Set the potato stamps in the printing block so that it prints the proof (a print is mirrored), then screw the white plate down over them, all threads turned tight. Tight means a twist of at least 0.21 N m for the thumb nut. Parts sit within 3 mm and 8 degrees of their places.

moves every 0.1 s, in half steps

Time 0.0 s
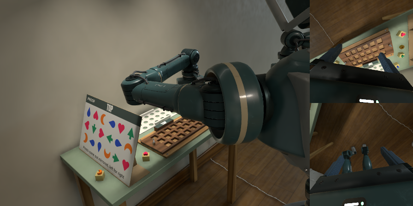C524 R618599462501600500600499508110e689554442 L530612481500600499400500492110e479566426

hold
R500496500 L500494500
R500482500e500482500 L500482500e500482500
R500464500e500464500 L500466500e500466500
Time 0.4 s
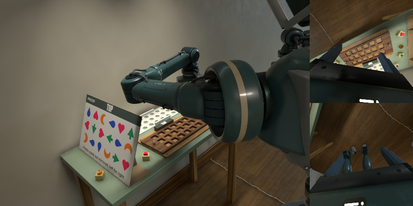C524 R618596462501600500600499508110e689553442 L530609481500600499400500492110e479565426

R500452500e500454500 L500452500e500456500
R500450500e500454500 L500448500e500454500
R500450500e500454500 L500450500e500454500
R500456500e500456500 L500456500e500456500
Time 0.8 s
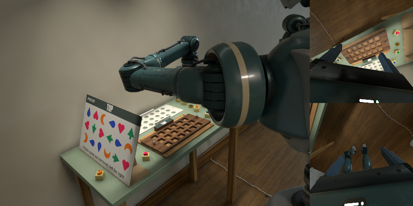C524 R618586462501600500600499508110e689543442 L530598481500600499400500492110e479555426

R500458500e500458500 L500458500e500456500
R500466500e500462500 L500466500e500460500
R500480500e500472500 L500480500e499472498
hold
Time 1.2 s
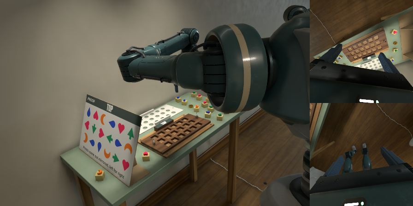C524 R618580462501600500600499508110e689535442 L530592481500600499400500492110e479547426

hold
hold
hold
L500496500
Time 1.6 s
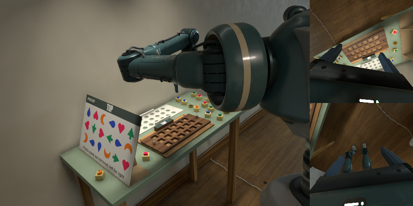C524 R618580462501600500600499508110e689535442 L530593481500600499400500492110e479547426

L500486500
L500472500
L500456500
L500448500
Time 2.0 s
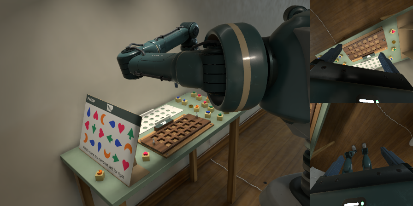C524 R618580462501600500600499508110e689535442 L530586481500600499400500492110e479545427

L500456500
L500470500
L502486499
hold
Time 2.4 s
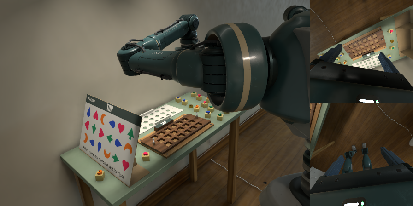C524 R618580462501600500600499508110e689535442 L530580481500600499400500492110e480542427

L500498500
hold
hold
hold
B502500503
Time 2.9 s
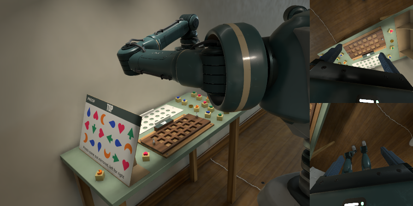C524 R618580462501600500600499508110e689535442 L530580481500600499400500492110e480542427

B509498510
B519496521
B530494532
L499504504 B540493542
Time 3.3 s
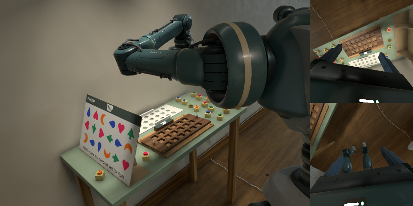C524 R612580473501600500599499515110e685535455 L523580486500600499401500485110e477542428

B548492551
B555491559
B560490565
B564490570
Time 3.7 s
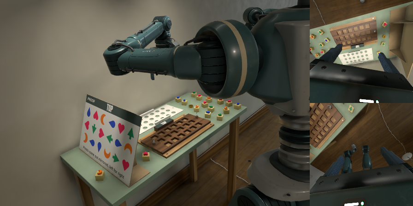C524 R592580500501600500595499533110e669535493 L503580496500600499406500467110e469542431

B567490573
B568490573
B567490572
B564490570
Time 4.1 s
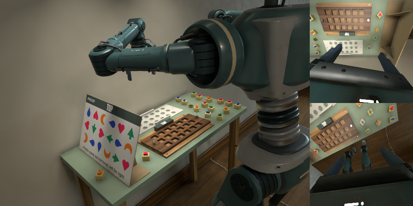C524 R567580524501600500586499550110e639535536 L479580503500600499414500450110e457542433

B559491565
B554492559
B547492551
B539493542
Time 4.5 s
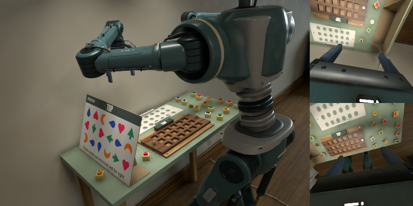C524 R536580542501600500575499566110e608535566 L454580505501600499425500434110e447542432

B530494532
B520496522
B509498511
hold
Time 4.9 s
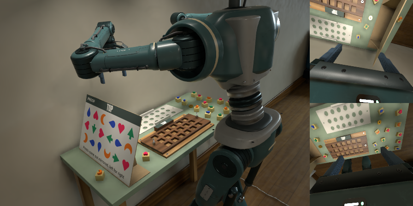C524 R527580547501600500571499570110e594535577 L447580505501600499429500430110e443542431

hold
hold
hold
R510514499500506500460 L497504491500506500460
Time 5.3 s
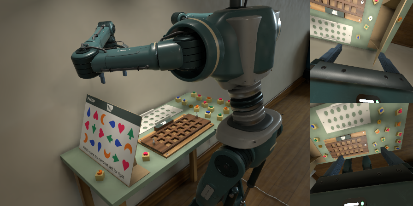C524 R528580546501600500572499570110e595535576 L448580505501600499429500430108e444542431

R523530494500512500460 L495506478503514501460
R537546490500522500460 L492508471505524503460
R543554490500532500460 L489510468505532503460
R543556490498536501460 L490510470505536503460
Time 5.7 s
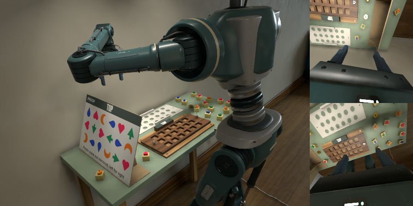C524 R535590545501600501583499555078e601539577 L446582498499600503416501445072e443543424

R541554490498538501464 L490508472507536502500
R545558489500538500500 L490508472507536502500
R551566487500538500500 L491510467507538502500
R554572486500536500500 L490510465507538502500
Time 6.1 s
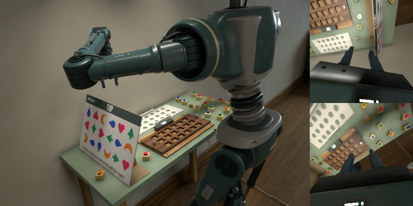C524 R544602543500600500594500533047e611545576 L444584493499600508406502467046e443545414

R559574487500536500500 L489512461506536500500
R559576487498538501500 L488512458506536500500
R559576487498538501500 L488512458506538500500
R558576485500538500500 L490512457506538498500
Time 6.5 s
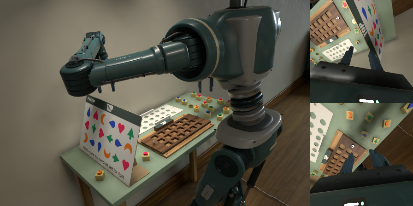C524 R558620540500600500600500502046e623551573 L441587483503599514400503498046e445546402

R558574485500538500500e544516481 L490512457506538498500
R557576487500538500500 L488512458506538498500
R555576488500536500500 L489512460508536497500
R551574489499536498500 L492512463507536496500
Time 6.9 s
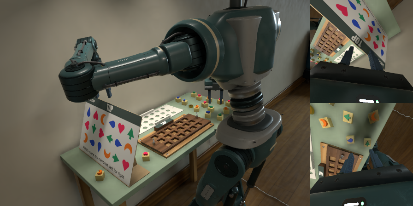C524 R571637537500600501597500475046e632555569 L439589474509598517403504525046e448546392

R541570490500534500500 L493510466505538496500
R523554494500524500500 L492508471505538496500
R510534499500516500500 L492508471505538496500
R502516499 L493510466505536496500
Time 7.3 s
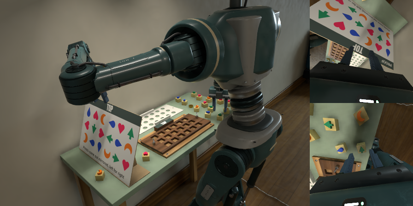C524 R575647536500600501591500459046e635559567 L438591467517597518414506552046e450545386

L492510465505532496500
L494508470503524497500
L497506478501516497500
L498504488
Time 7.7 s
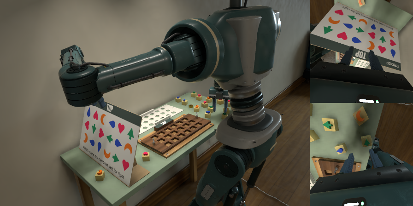C524 R575647536500600501591500459046e635559567 L437593461522596517424506564046e452545382

L499500496500502500500
hold
hold
hold
R518496509500502500500 L497518492498496501500
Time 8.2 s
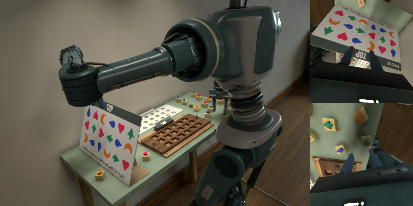C524 R575647536500600501591500459046e635559567 L437593461522596517424506565046e452545382

R535494516500504500500 L496536482497490503500
R536500513 L495552472494480506500
R527506510500502500500 L490564465491472509500
R515506506 L489580460491468509500
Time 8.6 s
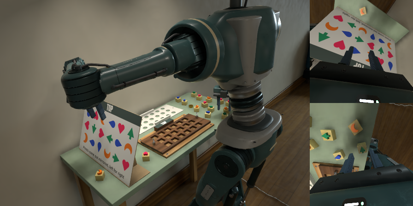C524 R582647539500600501590500457046e641555564 L435605455514598514414505551046e455545377

L489588455491468509500
L490592453488468508500
L490592451488468508500
L489592449487468506500
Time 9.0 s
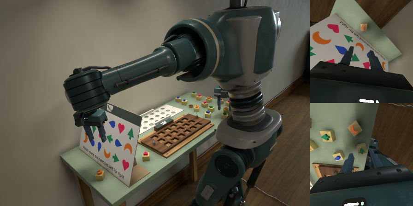C524 R583648539500600501590500457046e642555564 L433625444506600508404503529046e457545374

L490594451489470506500
L492592456489472506500
L494584464489474504500e492518515
L495564478492482503500e491516518
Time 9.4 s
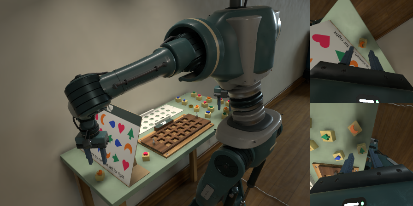C524 R583647539500600501590500457046e642555564 L432644436502600501400502509046e457549375

L497542491496490501500e492512515
L501520496498494501500
L500504500
hold
hold
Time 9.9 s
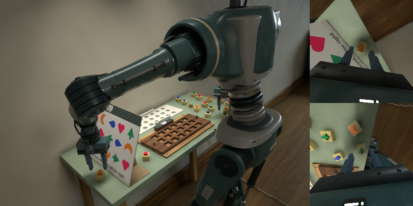C524 R583648539500600501590500457046e642555564 L432648435501600500400501505046e456551377

R501512502500502500496
R503524501
R502530499
R502528499499502498500
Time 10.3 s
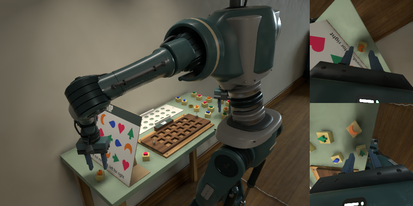C524 R583652539501600501590500456042e641556564 L432648435501600500400501505046e456551377

R502524499
R500518500
R500512500
R500508500
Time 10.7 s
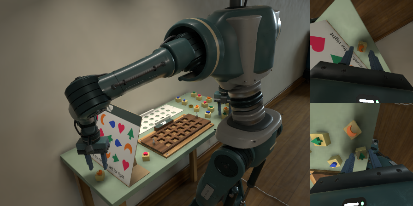C524 R583656539501600501589499455042e639559565 L432648435501600500400501505046e456551377

hold
hold
R500500500500500500484
hold
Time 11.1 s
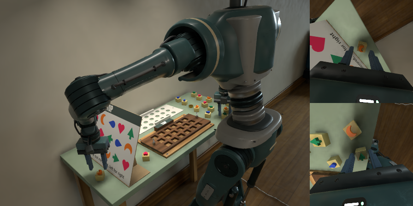C524 R583656539501600501589499455039e639559565 L432648435501600500400501505046e456551377

hold
hold
R500496500 L501498502500502500500
R500482500 L501482504499506498500
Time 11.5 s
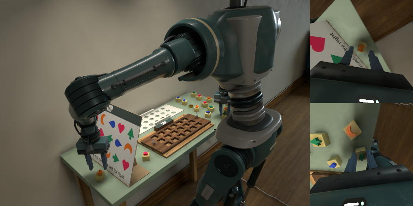C524 R583656539501600501589499455028e639559565 L432648435501600500400501506046e456551377

R500464500 L503462508499512496500
R500446500500504500500 L503438516499516496500
R497438499501510502500 L505420528499520496500
R491446497500520500500 L508410535496524495500
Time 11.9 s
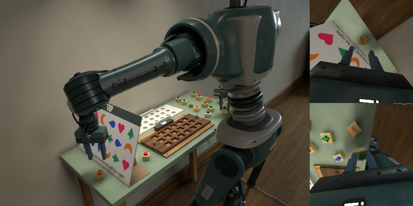C524 R583646539501600501588500452028e643554564 L432636439504600499402504517046e456548376

R481460494500530500500 L511408540496524495500
R472476491498536501500 L515408546497524497500
R466486488498536501500e468510517 L518410547497524497500
R462494487499538498500e458520520 L522414547496526499500
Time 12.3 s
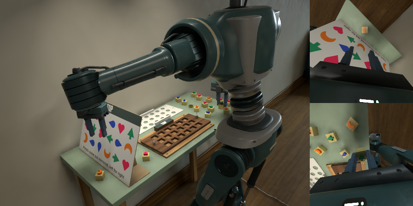C524 R577640537500600500574500432028e640554565 L435616448506600495406507534046e454547379

R458498489499538498500 L527418550494528502500
R457500485500536500500 L534422552495530504500
R457500485500536500500 L540426556495530504500
R457500485500536500500 L541438566496528506500e472496573
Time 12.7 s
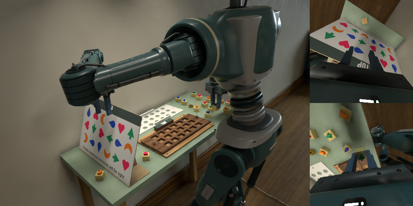C524 R568639534501600500552500415028e630561568 L442598459502600491416506554046e449547389

R460500486500536500500 L539454573496528508500
R458500487500538500500 L534484577495524510500
R458500487500538500500 L529514575494520508500
R458500487500536500500 L524548566491520505500
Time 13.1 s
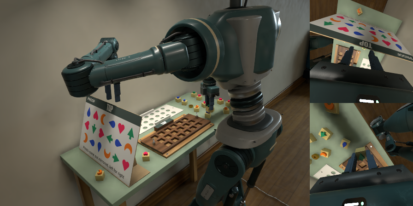C524 R559639531501600500527500404028e621567569 L450594475493599487427504568046e444548408

R457500485500536500500 L521572556489522504500
R457500485500536500500e454520501 L518586547486522503500
R458500487500538500500 L515592539484522501500
R458500487500538500500 L513596534482522502500
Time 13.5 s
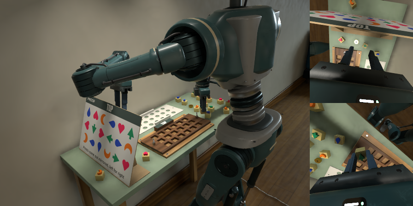C524 R550639528500600501499501400028e611572569 L454611486489597478439511578046e445556424

R460500486500536500500 L510596530482522504500
R457498485500536500500 L510596528483520506500e522534564
R457500485500536500500 L506596525484520508500
R458500487501536502500 L503594520486518509500
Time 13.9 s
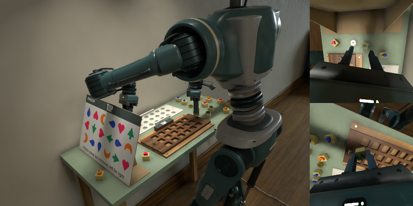C524 R541639524501600501472501404028e601577567 L456632492481593467451520585046e449564438

R458500487500538500500 L500586513491514509500
R458500487500538500500 L496564508495508510500
R461504485500536500500 L494540500499504509500
R465508489500536500500 L497520499
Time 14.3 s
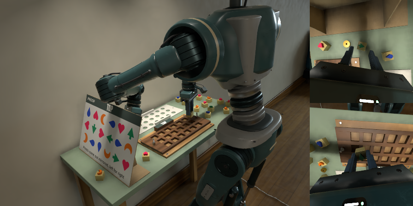C524 R532640522500600501447501415028e593582563 L455646494473589464456522587046e454570444

R469516489500536500500 L499506498
R478524492500530500500
R491530497500524500500
R496532499501514502500
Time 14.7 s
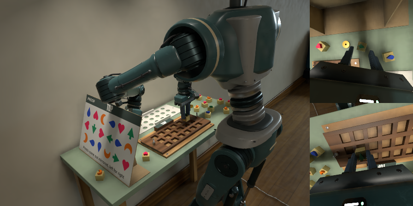C524 R527644520501600501429501430028e590586559 L455647494472589464456521587046e454571444

R500532500
R500520500
hold
hold
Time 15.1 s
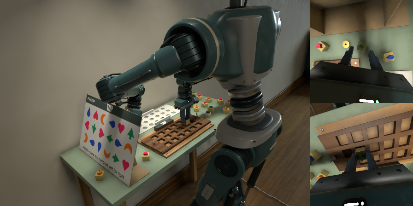C524 R527649520500600501428501431028e591588558 L455647494472589464456521587046e454571444

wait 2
R502504499499500498500 L495510497501498502496
R502508499499500496500 L491522492
R502514499 L491528491500498500500
R500518500 L491526491
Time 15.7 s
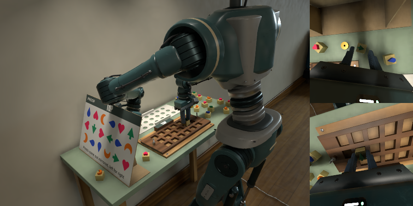C524 R527650520502600501428502431028e590588558 L454651492472589464454521587042e455572444

R500518500 L493522492500498500500
R502518499 L496516493
R500512500 L496510495
R500506500 L497506499
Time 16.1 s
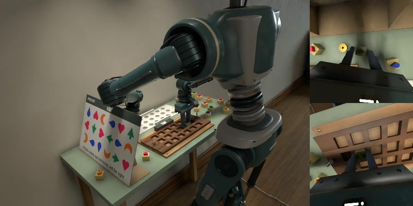C524 R528654520502600501428502431028e591589557 L452655491473589464454521586042e455574443

hold
hold
R500502500497500499509 L500500500500500500485
hold
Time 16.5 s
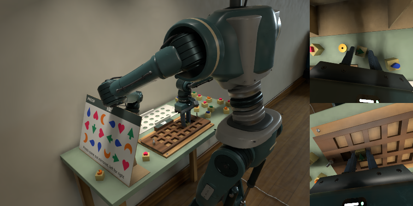C524 R528654520502600500428502431034e591589557 L452655491472589464454521586042e455574443

R500502500500500500500
hold
R499496498 L503496501500500500494
R500480500 L506484506
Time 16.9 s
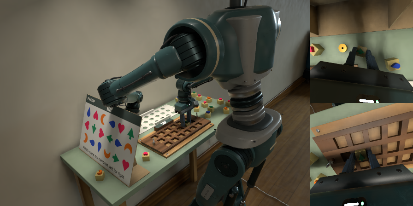C524 R527654520502600500428502431037e591589557 L452655491472589464454521586029e455574443

R501462502500502500509e496484514 L511466513500502500500
R506452506500514500500 L517440526503508501506
R515452512500526500500 L522420533503516503500e487462513
R527466523500534500500 L525412536506526504500e485456513
